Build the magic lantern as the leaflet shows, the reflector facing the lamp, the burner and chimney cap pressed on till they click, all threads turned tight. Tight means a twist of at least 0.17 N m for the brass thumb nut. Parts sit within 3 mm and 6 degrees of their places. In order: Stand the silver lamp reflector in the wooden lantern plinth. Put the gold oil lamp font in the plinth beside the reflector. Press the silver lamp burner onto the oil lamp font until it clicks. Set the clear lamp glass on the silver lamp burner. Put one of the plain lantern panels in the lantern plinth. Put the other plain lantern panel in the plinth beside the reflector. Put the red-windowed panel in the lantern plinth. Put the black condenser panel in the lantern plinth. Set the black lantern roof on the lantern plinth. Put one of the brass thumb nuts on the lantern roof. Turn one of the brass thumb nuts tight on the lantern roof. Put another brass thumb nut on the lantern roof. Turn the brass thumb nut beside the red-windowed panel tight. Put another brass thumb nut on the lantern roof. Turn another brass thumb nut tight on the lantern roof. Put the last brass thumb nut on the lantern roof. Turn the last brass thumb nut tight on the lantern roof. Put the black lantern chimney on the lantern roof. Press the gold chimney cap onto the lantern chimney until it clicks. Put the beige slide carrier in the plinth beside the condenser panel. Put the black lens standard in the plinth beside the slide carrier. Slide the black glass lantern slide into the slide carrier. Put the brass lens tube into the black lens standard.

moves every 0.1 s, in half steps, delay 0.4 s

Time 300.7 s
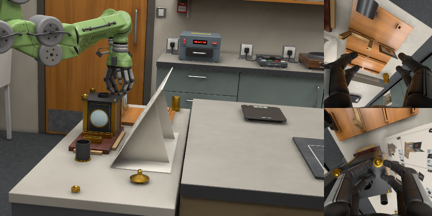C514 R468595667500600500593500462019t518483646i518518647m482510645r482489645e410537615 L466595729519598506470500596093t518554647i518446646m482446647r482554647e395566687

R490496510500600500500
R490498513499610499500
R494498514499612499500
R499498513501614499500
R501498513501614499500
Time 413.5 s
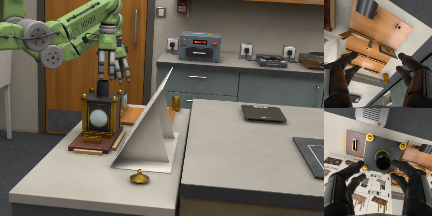C514 R459577652498600500484499599062t518461647i518539647m482539647r482461647e403540606 L465595729519598506470500596093t518554647i518446646m482446647r482554647e396568687

R533496377499510499500
R529498376497514500500
R526502373497516500500
R523506373499518499500
R523506373499520499500
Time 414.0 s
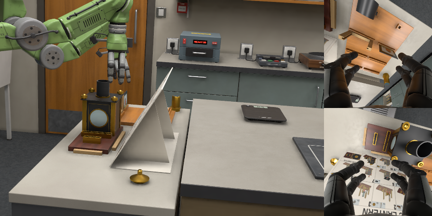C514 R470574621499600501488499599063t518461647i518539647m482539647r482461647e404538591 L466595729519598506470500596093t518554647i518446646m482446647r482554647e396568687

R524510374499516499500
R529514376499512499500
R533520380499508499500
R540526387499506499500
R553534403
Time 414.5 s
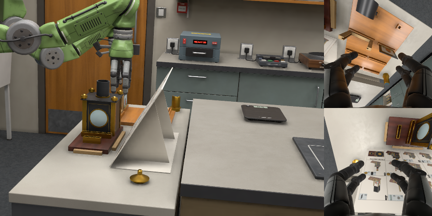C514 R478576586500600501504499600063t518461647i518539647m482539647r482461647e406540577 L465595729519598506470500596093t518554647i518446646m482446647r482554647e396568688

R557542424
R544548453
R527552479
R510560493
R500570500
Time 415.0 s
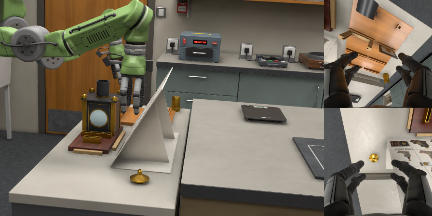C514 R491585558499600501509499600063t518461647i518539647m482539647r482461647e417543566 L466595729519598506470500596093t518554647i518446646m482446647r482554647e396568687

R497580503
R499582504 L499498499
R499580504
R499570504
R497550503
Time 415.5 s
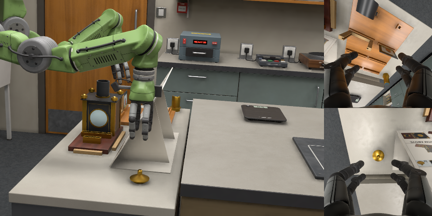C514 R494603555500600500509500600063t518461647i518539647m482539647r482461647e419551564 L465595729519598506470500596093t518554647i518446646m482446647r482554647e396569687

R497532503
R497514503
hold
hold
hold
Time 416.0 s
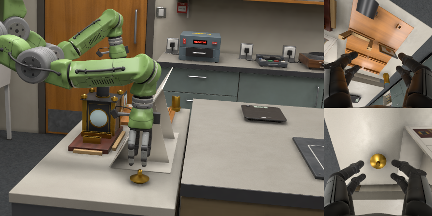C514 R495619555500600500509500600063t518461647i518539647m482539647r482461647e418557564 L466595729519598506470500596093t518554647i518446646m482446647r482554647e396568687

hold
R499500499e504510499 Le507510504
R500512497
R503524497
R503540497
R500556497t500502500i500498500m500498500r500502500
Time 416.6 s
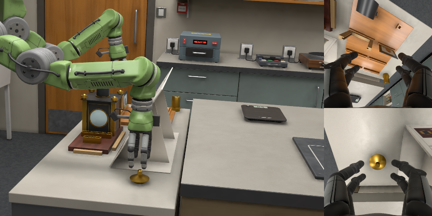C514 R495620555500600500509500600063t518461647i518539647m482539647r482461647e418558565 L466595729519598506470500596093t518554647i518446646m482446647r482554647e397569688

R499548499t500505499i500493499m500493499r500507499
R499532499t500502500i500498500m500498500r500502500
R497516500
hold
R497500500500500500500m500501500
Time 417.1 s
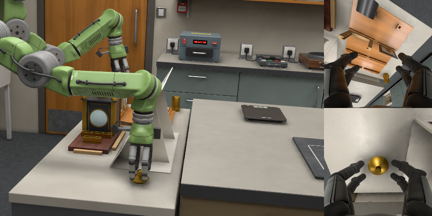C514 R496631555500600500509500600058t518463647i518537647m482537647r482463647e419560564 L466595729519598506470500596093t518554647i518446646m482446647r482554647e397570688

Rt500503500i500497500m500497500r500503500
Rt500509500i500491500m500491500r500509500
Rt500512500i500488500m500488500r500512500
Rt500505499i500493499m500493499r500507499
Rt500514495i500479493m500479493r500520493
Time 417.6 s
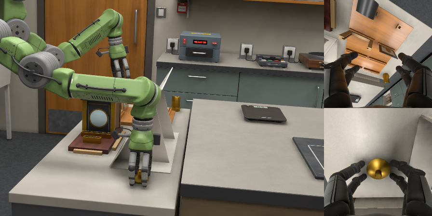C514 R496634555500600500509500600057t518464647i518536647m482536647r482464647e420560564 L466595729519598506470500596093t518554647i518446646m482446647r482554647e397570688

R496498499t500526490i500462483m500463484r500536484
Rt500532486i500455477m500457478r500544478
Ri500456478r500543479
Rm500458479
hold
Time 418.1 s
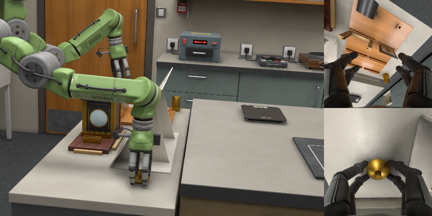C514 R496634555500600500509500600040t518472646i518528646m482528646r482472646e419560564 L466595729519598506470500596093t518554647i518446646m482446647r482554647e397570688

hold
R499488499
R496474499
R483454497
R466438497
R442428501500498500500
R421426511500494500500
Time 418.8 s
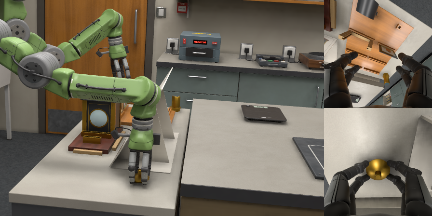C514 R496632555500600500509500600039t519473645i518528646m482527646r482473646e419560564 L466595729519598506470500596093t518554647i518446646m482446647r482554647e397570688

R418428534500492503500
R428432555500490503500
R443432576500484503500
R459436592501480504500
R473440603501478504500
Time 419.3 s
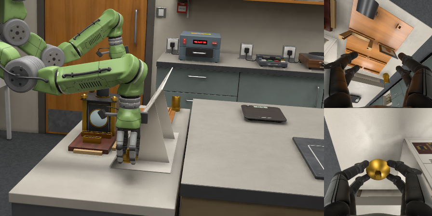C514 R481615556502600500506500600039t519473645i518528646m482527646r482473646e403565567 L466595729519598506470500596093t518554647i518446646m482446647r482554647e397570688

R480444607500474503500
R483446610500472503500
R484450612501472501500
R487454615501474501500
R486458616501478501500
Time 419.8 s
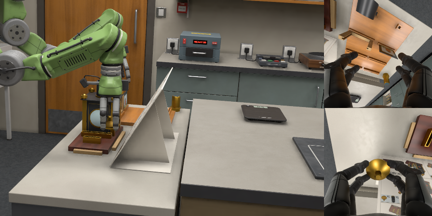C514 R470597580501600500489500599039t519473645i518528646m482527646r482473646e396558575 L466595729519598506470500596093t518554647i518446646m482446647r482554647e397570688

R486460616501482501500
R484462615503486500500
R480466616503490500500
R476470614503492500500
R471476613
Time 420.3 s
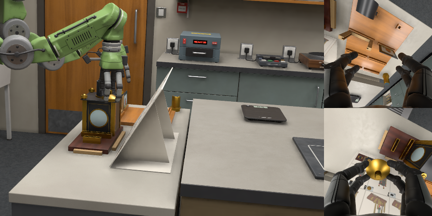C514 R466585612500600499466501594039t519473645i518528646m482527646r482473646e399548588 L466595729519598506470500596093t518554647i518446646m482446647r482554647e397570688

R467482609501498499500
R469488593
R470496572
R476502547
R484506524
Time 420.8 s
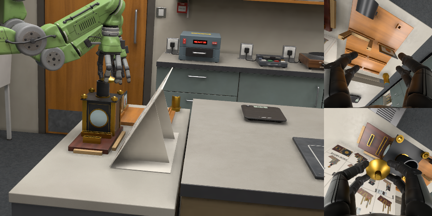C514 R459577647500600499459501591039t519473645i518528646m482527646r482473646e402542603 L466595729519598506470500596093t518554647i518446646m482446647r482554647e397570688

R491504508
hold
hold
hold
R499504499
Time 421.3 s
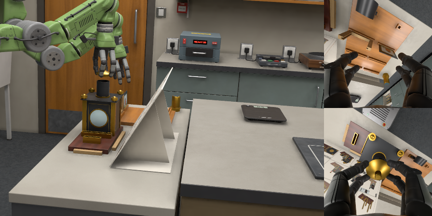C514 R454577659500600499459501591039t519473645i518528646m482527646r482473646e402542610 L466595729519598506470500596093t518554647i518446646m482446647r482554647e397570688

R497512497
R497514497e500506500
R497512497e500504500
R497506497
hold
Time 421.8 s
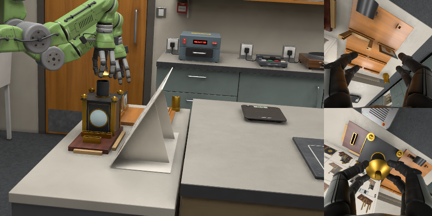C514 R454578660500600500459500591039t519473645i518528646m482527646r482473646e402544610 L466595729519598506470500596093t518554647i518446646m482446647r482554647e397570688

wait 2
R497500497
R497504497e500498500
R497508497e500498500
R497508497t499529488i501456478m501458480r501542479e500500500
R497510497i501456478m501458480r501542479e500502500
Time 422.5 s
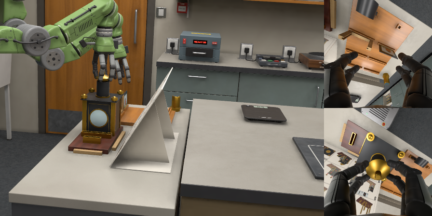C514 R454581659500600500459500591039t519473645i518528646m482527646r482473646e401545610 L466595729519598506470500596093t518554647i518446646m482446647r482554647e397570688

R497510497i501456478m501458480r501542479e499500499 Le501502501
R497510497i501456478m501458480r501542479e500502500
R497512497i501456478m501458480r501542479e501506501
R497516497i501456478m501458480r501542479e501508501
R497520497i501456478m501458480r501542479e500510500
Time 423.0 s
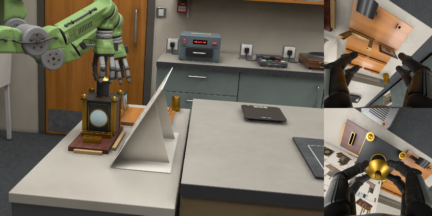C514 R454583659500600500459500591039t519473645i518528646m482527646r482473646e400545609 L466595729519598506471500596093t518554647i518446646m482446647r482554647e397570688

R499500499500500500500i501457478m501458479r501542479
hold
R499500499
hold
hold
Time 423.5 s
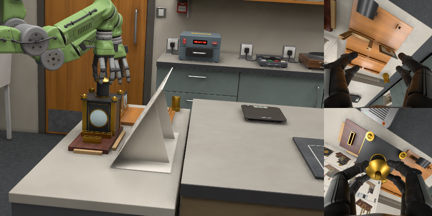C514 R454584659501600500459500591039t519473645i518528646m482528646r482473646e401544609 L465594729519598506470500596093t518554647i518446646m482446647r482554647e397570688

hold
R497500497500500500500t500522492i500468487m500468487r500531487
Rt500506499i500490498m500490498r500510498
Rt500499500i500500501m500501500r500499500
Rt500499500i500501500m500501500e500494500
Rt500499500i500501500m500501500r500499500
Rt500498500i500501500m500501500r500499500
R496500499t500494500i500505500m500506500r500493500
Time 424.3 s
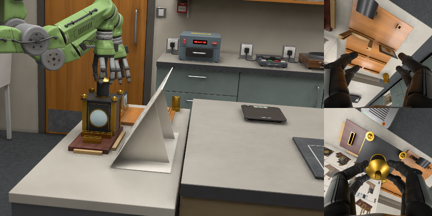C514 R454583659500600500459500591042t519471646i518529646m482529646r482471646e400544609 L466595729519598506470500596093t518554647i518446646m482446647r482554647e397570688

Rt499492500i500507500m500508500r500491500
Rt500495500r500494500
Ri500503500m500503500
R497494497t500499501i500502501m500502501r500499501
R497488497
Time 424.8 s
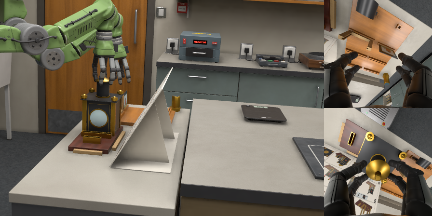C514 R454584659500600500459500591054t519465646i518535646m482535646r482465646e400544609 L466595729519598506470500596093t518554647i518446646m482446647r482554647e397570688

R497482497t500494500i500506500m500505500r500494500
R499476499t500489500i500510500m500510500r500489500
R500476497t500485500i500515500m500515500r500485500e504472501 Le501502501
R504478496500502500500t500483500i500517500m500517500r500483500e504472501 Le501504501
R517482492500504497500t500484500i500518499m500518499r500482499e511482503
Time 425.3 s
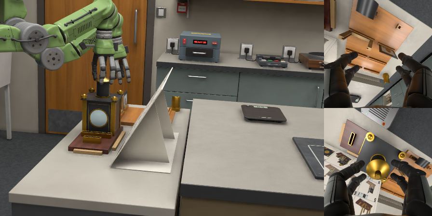C514 R454582659500600500459500591063t519461647i518540647m482540647r482461647e400542609 L466595729519598506470500596093t518554647i518446646m482446647r482554647e397570688

R530482487500508494500t500487500r500487500
R544486482503518492500m500507500r500493500
R559496475503528486500
R564508470504532482500t500501500
R562516466506532483500t500501500i500501500
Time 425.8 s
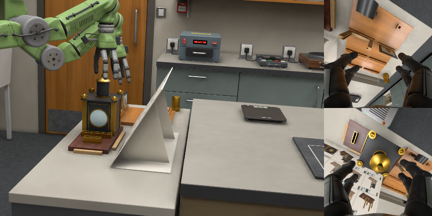C514 R458576658502600500462501593112t519436647i518564647m482564647r482436647e402537609 L466595729519598506470500596093t518554647i518446646m482446647r482554647e397570688

R554518466504524487500
R543514469503514492500
R530510476503506494500
R516508484
R506504492
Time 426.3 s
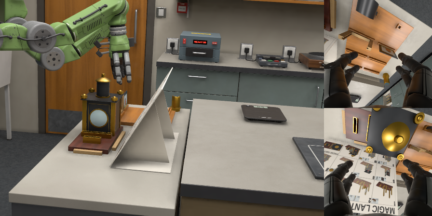C514 R476579651515599501488501599117t519434647i518566646m482567647r482433647e408543606 L466595729519598506470500596093t518554647i518446646m482446647r482554647e397570688

R501500496
hold
R497498497
hold
hold
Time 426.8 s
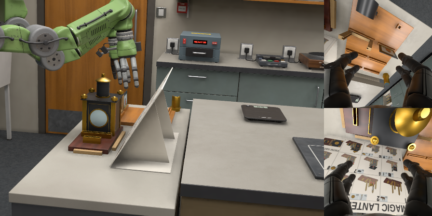C514 R481581647517599502491500600117t519434647i518567646m482567647r482433647e409544605 L466595729519598506470500596093t518554647i518446646m482446647r482554647e397570688

hold
B499504500
B496511500
B493518500
B490525500
B488532500
B486538500
B484543500
